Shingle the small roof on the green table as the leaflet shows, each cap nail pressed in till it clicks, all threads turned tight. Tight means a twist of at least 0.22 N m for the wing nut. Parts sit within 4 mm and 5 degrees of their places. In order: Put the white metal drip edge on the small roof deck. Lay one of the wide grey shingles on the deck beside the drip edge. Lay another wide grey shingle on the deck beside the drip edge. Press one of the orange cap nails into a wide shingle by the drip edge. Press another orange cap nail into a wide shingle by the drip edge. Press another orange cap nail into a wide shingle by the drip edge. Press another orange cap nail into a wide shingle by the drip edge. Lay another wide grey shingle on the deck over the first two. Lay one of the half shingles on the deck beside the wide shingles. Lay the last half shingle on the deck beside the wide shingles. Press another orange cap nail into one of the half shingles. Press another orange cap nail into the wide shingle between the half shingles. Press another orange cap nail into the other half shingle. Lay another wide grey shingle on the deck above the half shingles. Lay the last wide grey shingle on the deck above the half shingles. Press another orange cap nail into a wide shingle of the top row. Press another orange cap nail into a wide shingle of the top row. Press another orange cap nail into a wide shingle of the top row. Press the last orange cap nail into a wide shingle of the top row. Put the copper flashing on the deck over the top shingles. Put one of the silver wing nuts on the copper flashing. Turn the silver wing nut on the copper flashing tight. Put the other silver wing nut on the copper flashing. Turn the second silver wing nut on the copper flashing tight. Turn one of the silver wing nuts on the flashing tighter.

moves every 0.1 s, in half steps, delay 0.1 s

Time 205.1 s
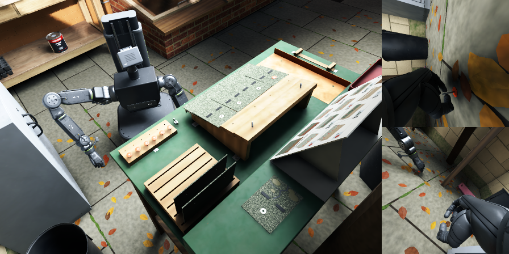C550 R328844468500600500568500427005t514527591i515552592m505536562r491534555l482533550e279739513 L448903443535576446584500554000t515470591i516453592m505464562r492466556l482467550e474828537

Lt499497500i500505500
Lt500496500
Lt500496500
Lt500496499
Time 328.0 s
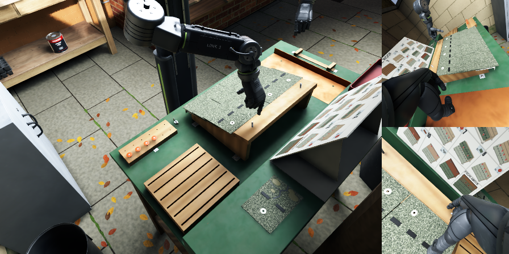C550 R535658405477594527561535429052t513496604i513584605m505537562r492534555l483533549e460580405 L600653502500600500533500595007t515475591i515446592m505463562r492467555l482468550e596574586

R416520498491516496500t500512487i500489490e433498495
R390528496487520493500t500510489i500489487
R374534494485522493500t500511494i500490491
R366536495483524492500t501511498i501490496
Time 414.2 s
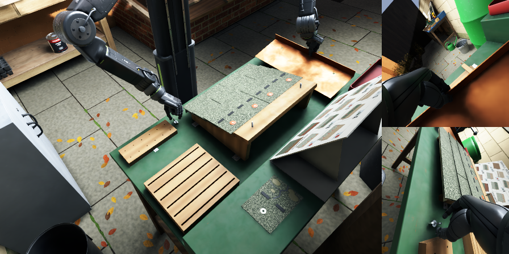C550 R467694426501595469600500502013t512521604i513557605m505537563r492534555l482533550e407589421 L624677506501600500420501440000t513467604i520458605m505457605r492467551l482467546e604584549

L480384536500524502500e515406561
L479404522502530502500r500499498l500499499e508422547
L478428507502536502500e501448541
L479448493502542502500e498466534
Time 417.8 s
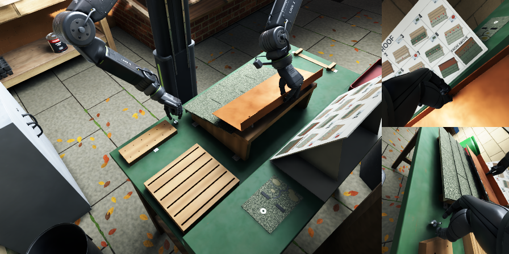C550 R467694426501595469600500502013t512521604i513557605m505537563r492534555l482533550e407589421 L568658408500600500434500575000t513467604i521458605m506457605r492464547l481465543e578579489

hold
L499496504502502502500
L501498504503500503500
L502498502503496503500
L504500501506492501500
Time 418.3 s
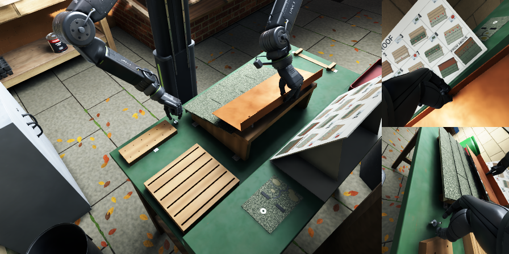C550 R467694426501595469600500502013t512521604i513557605m505537563r492534555l482533550e407589421 L568658408499600501434499575000t513467604i521458605m506457605r492464547l481465543e578579489

L502500500506490501500
L502504500506492501500
L504508501t506465478m498515491
L504512501
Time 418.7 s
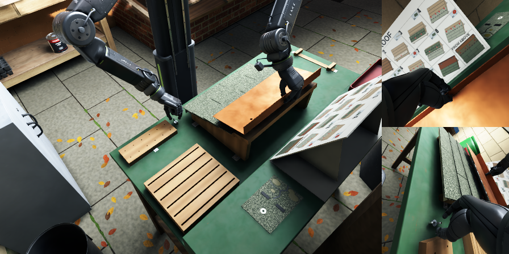C550 R467694426501595469600500502013t512521604i513557605m505537563r492534555l482533550e407589421 L569660408499600504430496572000t513467604i521458605m505457605r492464547l481465543e576580488

L504512499
L504508499
L504504499
hold
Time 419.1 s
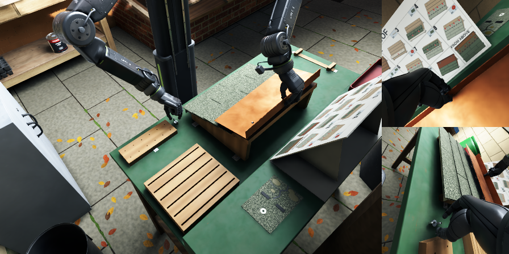C550 R467694426501595469600500502013t512521604i513557605m505537563r492534555l482533550e407589421 L569662407499600504430496572000t513467604i521458605m505457605r492464547l481465543e575582487

L502500502
L499500506
L496500509
L493500511
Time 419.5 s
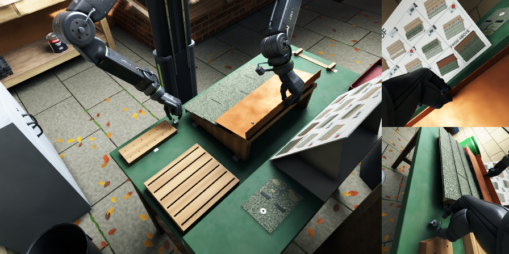C550 R467694426501595469600500502013t512521604i513557605m505537563r492534555l482533550e407589421 L569662407499600504430496572000t513467604i521458605m505457605r492464547l481465543e574582487

L496500509
L499502506
L502504502
L502508500
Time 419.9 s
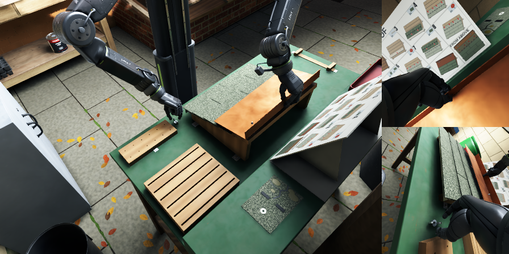C550 R467694426501595469600500502013t512521604i513557605m505537563r492534555l482533550e407589421 L569663407499600504430496572000t513467604i521458605m505457605r492464547l481465543e574583487

L502512500
L502512500
L502512500
hold
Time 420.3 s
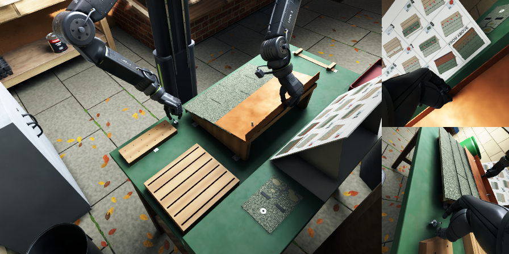C550 R467694426501595469600500502013t512521604i513557605m505537563r492534555l482533550e407589421 L570665407499600504430496572000t513467604i521458605m505457605r492464547l481465543e573585487

L500502502
hold
hold
hold
hold
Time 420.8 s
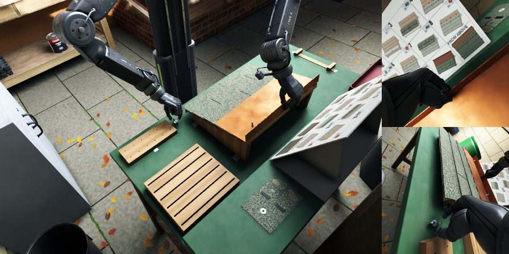C550 R467694426501595469600500502013t512521604i513557605m505537563r492534555l482533550e407589421 L569666407499600504430496572000t513467604i521458605m505457605r492464547l481465543e572585487

L501496504
L501496506
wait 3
R500504502504500501500 L501500504t505472486i495514494m500511494
R500510502508500502500 Lt502490496i498505498m500504498
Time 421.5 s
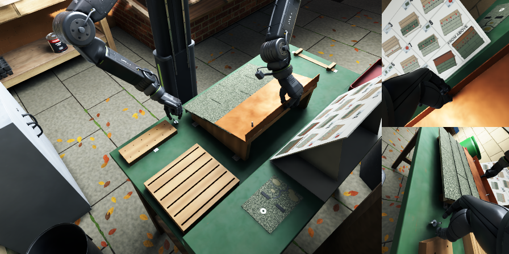C550 R467694426501596470600500502013t512521604i513557605m505537563r492534555l482533550e407589421 L570666407499600504430496572000t512467604i520458606m503457605r492464547l481465543e573585487

R502518500514500501500 Lt500501500i500499500m501500500
R502524500518500500500 Lt500501500i501498500m502499500
R502524502518500500500 Lt500501500i501497500m500498500
R499520504514500501500t500503500i500498500 L497496505t500501500i501494501m500497500
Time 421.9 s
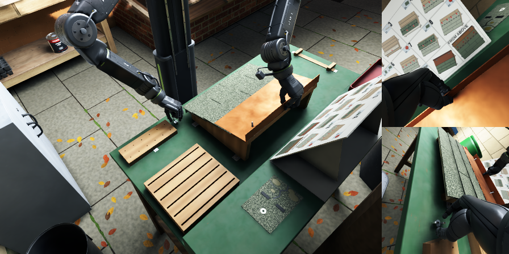C550 R467698426500598479600500502013t512521604i513557605m505537563r492534555l482533550e408590421 L570666407498600504430496572001t512470605i520458606m504456605r492464547l481465543e573585487

R502514502t500505500i500496500 L497490505t500504500i501492500m500493500r500501501l500501501
R502508502504500501500t500505500i500496500 L496480507t500506500i501488500m501493500r500502503l500500502
Rt500505500i500495500 L495460511498500500500t500504500i499490498r500501505l500501503e518468502
Rt500503499i500497499 L496442518t500499500i499497499m501499500r500501504l501502505
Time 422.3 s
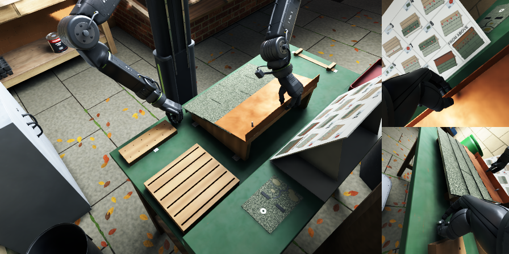C550 R467700426500598483600500502005t513527604i513553605m505536563r492534555l482533550e409592421 L569662408499600504430496572015t512475605i521446605m505448605r492466550l481465545e574583487

Rt501507498i501492498m500500498r500500498l500500499 L504434536500506500500t500503500i499496500m500495500l501501503
Rt501511496i502488496m500500497l500500498 L514436558500512502500t500509500i500492500m500490500r500499503l500500502
Rt501510497r500500497 L532452587500520502500t500515500i500486500m500485500r500499503l500500501
Rt500508498i501492498m500500497l501500498 L543470610500526502500t500513500i500488500m500488500l500500501e591456588
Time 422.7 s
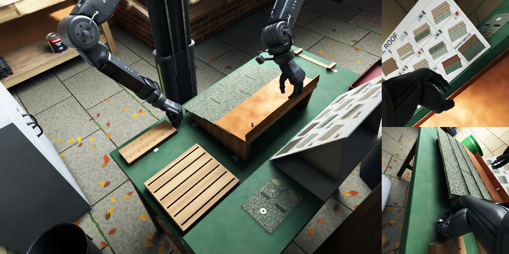C550 R467700426500599483600500502002t513529604i513551605m505537560r492534553l482533548e409592421 L571653415499600503435497576029t512481605i520439605m505439605r492465553l482466548e585574494

Rt500504499i500496499r500500498l501500498 L552486624500530500500e590462608
Rt500503499i500497499m500500497r500500498 L555492629500532500500m500497500r500501501l500500501e581464614
R500500502l500500498 L557494632500534502500
R500498502r500501499l500501499 L557494632500534502500
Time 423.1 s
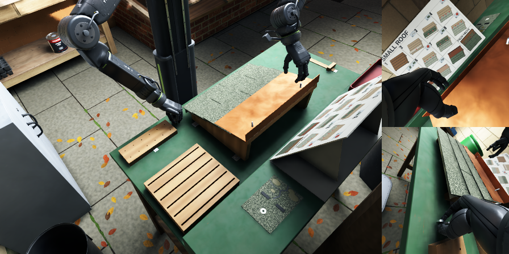C550 R467700426500598483600500502003t513528604i513551605m505537557r492534551l483533546e409592421 L580651436500600502449498586044t512489605i520432605m505432605r492466555l482466549e599568513

R500490502 L557494632500534502500l501501501
R500478502 L555496631502534502500e539488646
R500456500 L555496631502534502500e527492654
R498436500 L557496632500532500500e514494657
